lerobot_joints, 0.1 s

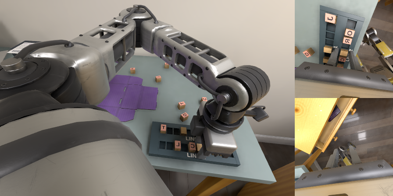R joints 93 98 -79 133 -81 100 -101, 270 -370 113, 0 0 -100, -68 -74 0, 34. L joints 88 40 -93 133 -93 88 49, 296 111 34, -1 0 -100, -68 -73 1, 34. Torso joints 310. Base. Head 54 46. Camera 87 66 385, 41 57 -72, 81 -58 0
{"right_j1.pos": 93.0, "right_j2.pos": 97.5, "right_j3.pos": -79.2, "right_j4.pos": 132.8, "right_j5.pos": -80.9, "right_j6.pos": 100.5, "right_j7.pos": -101.3, "right_grip.pos": 31, "left_j1.pos": 88.2, "left_j2.pos": 40.3, "left_j3.pos": -93.2, "left_j4.pos": 132.6, "left_j5.pos": -93.5, "left_j6.pos": 87.7, "left_j7.pos": 49.5, "left_grip.pos": 31, "t1.pos": 310.3, "forward.pos": 0.0, "left.pos": 0.0, "turn_left.pos": 0.0, "pan.pos": 54.3, "tilt.pos": 45.8}

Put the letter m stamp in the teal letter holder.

{"right_j1.pos": 93.0, "right_j2.pos": 97.6, "right_j3.pos": -79.2, "right_j4.pos": 132.8, "right_j5.pos": -80.9, "right_j6.pos": 100.5, "right_j7.pos": -101.3, "right_grip.pos": 31, "left_j1.pos": 89.0, "left_j2.pos": 40.3, "left_j3.pos": -92.4, "left_j4.pos": 132.8, "left_j5.pos": -92.1, "left_j6.pos": 88.2, "left_j7.pos": 49.5, "left_grip.pos": 31, "t1.pos": 310.4, "forward.pos": 0.0, "left.pos": 0.0, "turn_left.pos": 0.0, "pan.pos": 54.2, "tilt.pos": 45.8}
